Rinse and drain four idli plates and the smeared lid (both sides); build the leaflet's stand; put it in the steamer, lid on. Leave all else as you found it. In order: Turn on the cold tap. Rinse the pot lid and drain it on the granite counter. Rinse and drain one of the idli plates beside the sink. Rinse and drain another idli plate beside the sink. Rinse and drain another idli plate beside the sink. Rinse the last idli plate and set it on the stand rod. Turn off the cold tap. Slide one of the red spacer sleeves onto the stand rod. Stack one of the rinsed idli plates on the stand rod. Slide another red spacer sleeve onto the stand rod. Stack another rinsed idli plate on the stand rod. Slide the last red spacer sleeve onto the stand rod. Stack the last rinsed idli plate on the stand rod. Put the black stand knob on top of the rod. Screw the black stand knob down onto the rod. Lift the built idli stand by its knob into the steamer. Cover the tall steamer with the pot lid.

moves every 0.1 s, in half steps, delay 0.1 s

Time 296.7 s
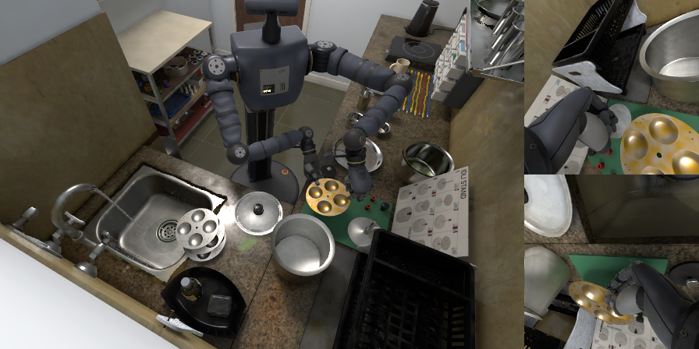C554 R561728405534503406499600503000t515541623i521552624m502551624r488550621l473557608e478696419 L584703375500600500465500594000t521456580i517452625m506456575r490460566l478461560e628644459

hold
hold
hold
hold
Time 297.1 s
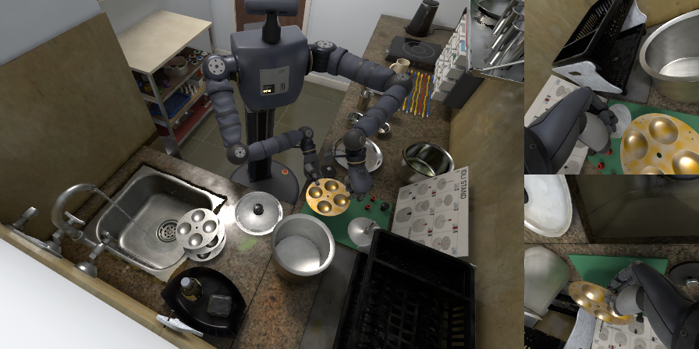C554 R561728405534503406499600503000t515541623i521552624m502551624r488550621l473557608e478696419 L584703375500600500465500594000t521456580i517452625m506456575r490460566l478461560e628644459

hold
hold
hold
hold
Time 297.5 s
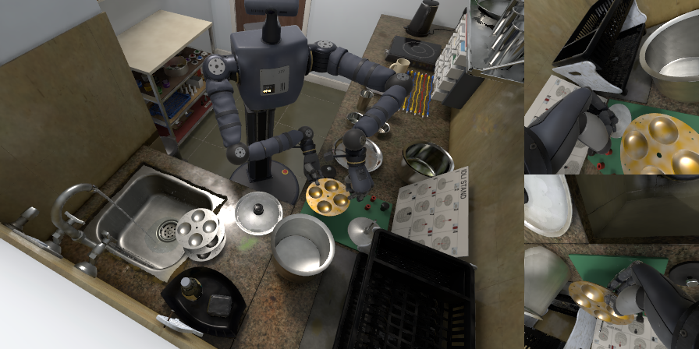C554 R561728405534503406499600503000t515541623i521552624m502551624r488550621l473557608e478696419 L584703375500600500465500594000t521456580i517452625m506456575r490460566l478461560e628644459

hold
hold
Ri498477487m503487492
hold
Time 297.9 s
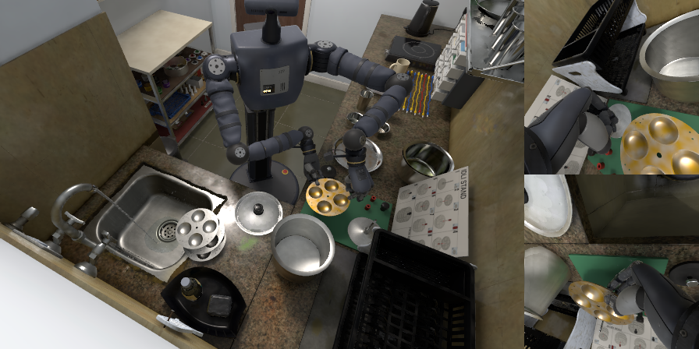C554 R561728405534503406499600503000t515541623i521552624m503551624r488550621l473557608e478696419 L584703375500600500465500594000t521456580i517452625m506456575r490460566l478461560e628644459

Rm502488493
Rm499492496
Rm498494497
hold
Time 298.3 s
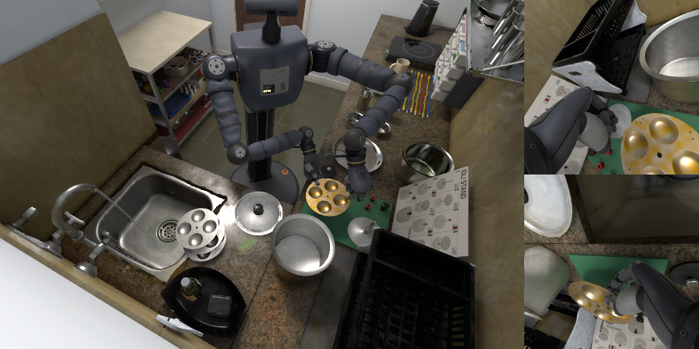C554 R561728405534503406499600503000t515541623i521552624m506552625r488550621l473557608e478696419 L584703375500600500465500594000t521456580i517452625m506456575r490460566l478461560e628644459

Rm499491495
hold
hold
Rt504538477m501489494
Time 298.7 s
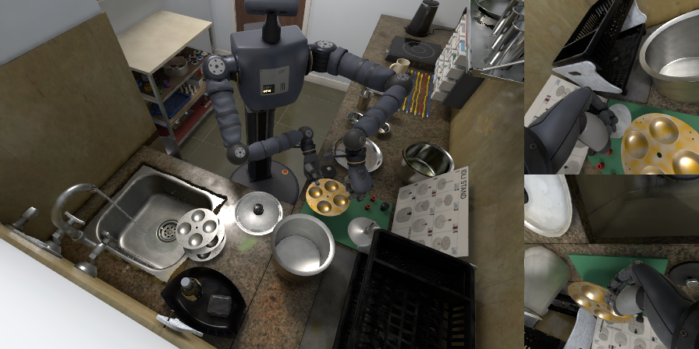C554 R561728405534503406499600503000t514541623i521552624m504552625r488551621l473557608e478696419 L584703375500600500465500594000t521456580i517452625m506456575r490460566l478461560e628644459

hold
hold
Rm500490495
hold
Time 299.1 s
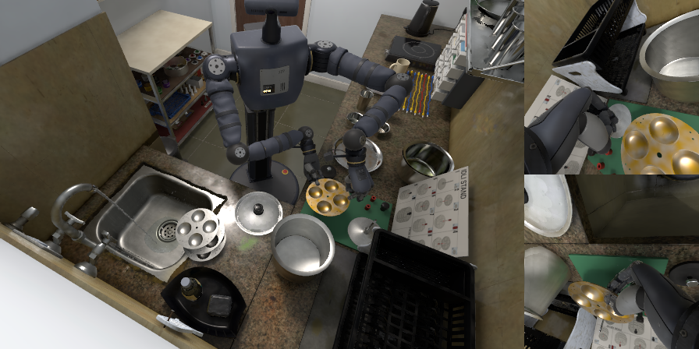C554 R561728405534503406499600503000t515541623i521552624m506552625r488551621l473557608e478696419 L584703375500600500465500594000t521456580i517452625m506456575r490460566l478461560e628644459

hold
hold
hold
hold
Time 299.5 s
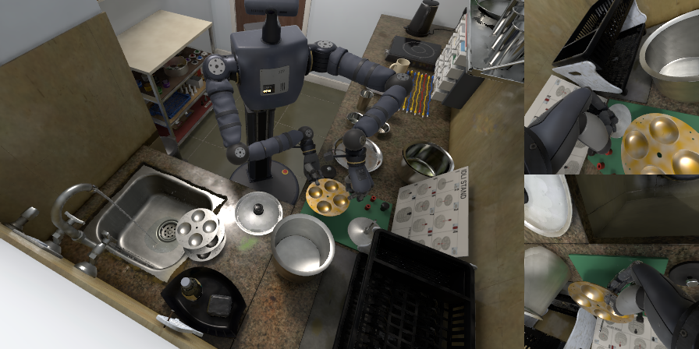C554 R561728405534503406499600503000t515541623i521552624m506552625r488551621l473557608e478696419 L584703375500600500465500594000t521456580i517452625m506456575r490460566l478461560e628644459

hold
hold
hold
hold
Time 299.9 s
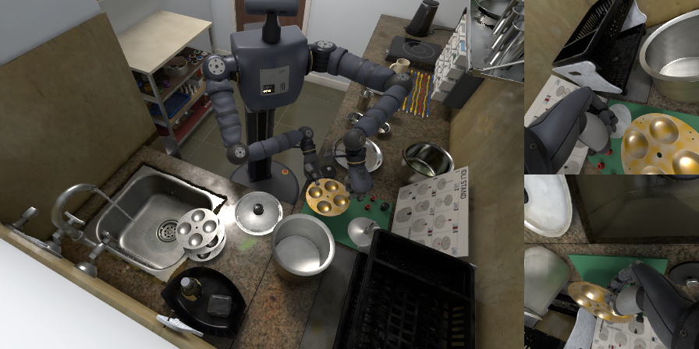C554 R561728405534503406499600503000t515541623i521552624m506552625r488551621l473557608e478696419 L584703375500600500465500594000t521456580i517452625m506456575r490460566l478461560e628644459

hold
hold
hold
hold
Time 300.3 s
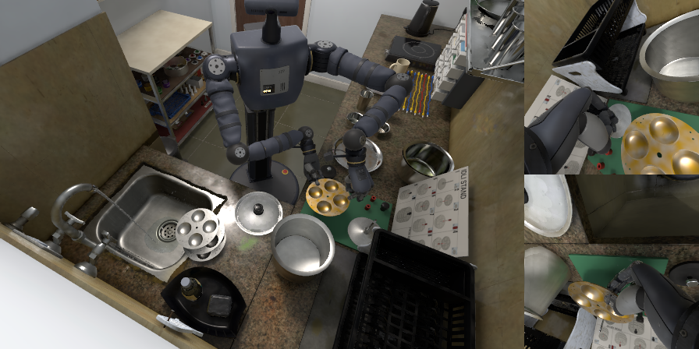C554 R561728405534503406499600503000t515541623i521552624m506552625r488551621l473557608e478696419 L584703375500600500465500594000t521456580i517452625m506456575r490460566l478461560e628644459

hold
hold
hold
hold
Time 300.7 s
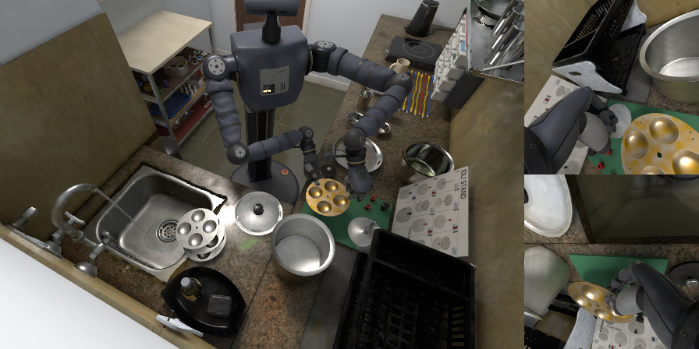C554 R561728405534503406499600503000t515541623i521552624m506552625r488551621l473557608e478696419 L584703375500600500465500594000t521456580i517452625m506456575r490460566l478461560e628644459

hold
hold
hold
hold
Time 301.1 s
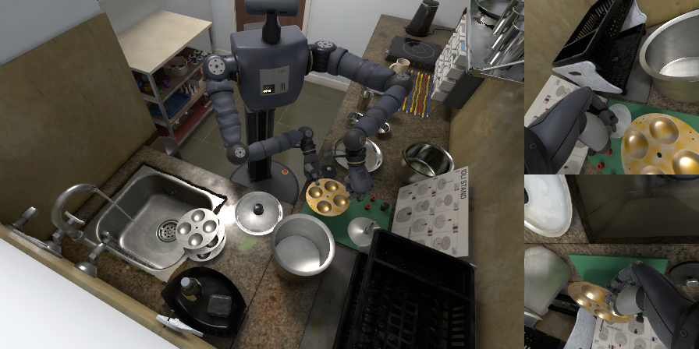C554 R561728405534503406499600503000t515541623i521552624m506552625r488551621l473557608e478696419 L584703375500600500465500594000t521456580i517452625m506456575r490460566l478461560e628644459

hold
Rt505538477i498477488r501495498
hold
hold
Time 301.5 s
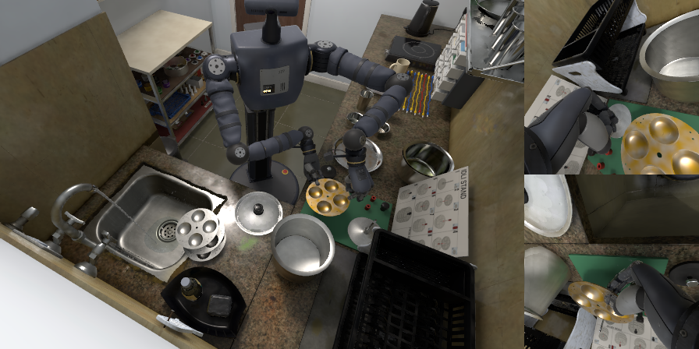C554 R561728405534503406499600503000t515541623i521552625m506552625r488550621l473557608e478696419 L584703375500600500465500594000t521456580i517452625m506456575r490460566l478461560e628644459

hold
hold
hold
hold
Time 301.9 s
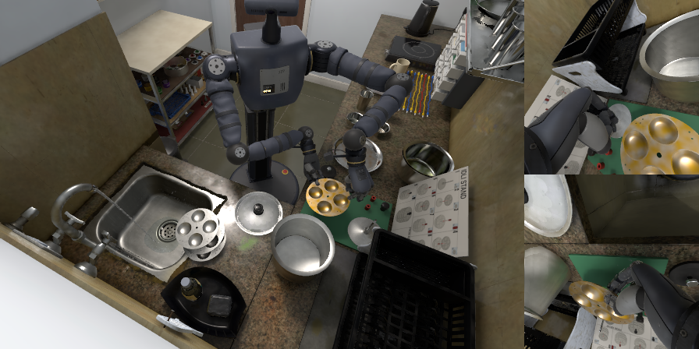C554 R561728405534503406499600503000t515541623i521552625m506551625r488550621l473557608e478696419 L584703375500600500465500594000t521456580i517452625m506456575r490460566l478461560e628644459

hold
hold
hold
hold
